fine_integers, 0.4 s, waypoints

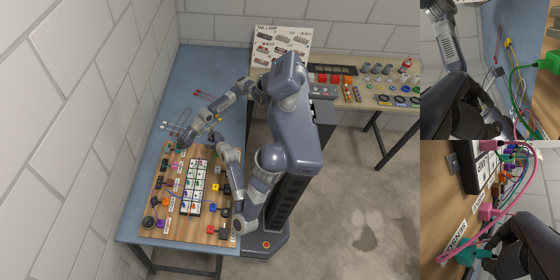R 531 -105 65, 75 5 -66, -4 100 3, 1, tips 11 35 124, 16 57 126, 7 45 63, -10 43 56, -22 41 51. L 357 -80 155, 77 -25 -59, 26 96 -8, 13, tips 15 -27 124, 15 -66 125, 6 -44 74, -10 -40 66, -21 -39 59. Base. Camera 244 777 1289, 7 -61 -79, -99 -12 0
53065,-10476,6477,-266,22874,526,104,1119,3498,12396,1587,5718,12580,680,4486,6309,-991,4323,5592,-2165,4146,5095,35708,-7959,15507,2472,21964,-2329,1300,1517,-2706,12449,1518,-6633,12538,594,-4380,7412,-975,-3993,6632,-2124,-3927,5948,0,0,0

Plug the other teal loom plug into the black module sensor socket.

53121,-10473,6465,-264,22864,519,13,1600,4809,12042,1782,4422,12080,680,4486,6210,-1003,4349,5570,-2101,4067,5162,35700,-7965,15519,2492,21978,-2318,1268,1510,-2732,12443,1502,-6671,12530,629,-4377,7425,-980,-4005,6562,-2105,-3926,5962,5,-3,3
